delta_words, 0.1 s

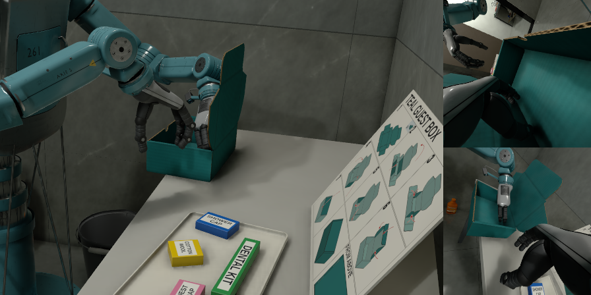R -93 341 945, 1 100 2, 85 -2 53, 63, tips 15 8 124, 21 86 125, 4 86 125. L 20 435 1149, 41 90 -15, 35 0 94, 60, tips 15 -9 124, 21 -84 125, 4 -84 125. Camera 456, 2 34 94, 100 -7 0

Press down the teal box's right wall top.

R right 18 down 6 near 20 cw 10 open 5t500498500i500502500m500503500 L right 19 up 1 near 4 tipaway 0 open 1t500500500i500500500m500500500
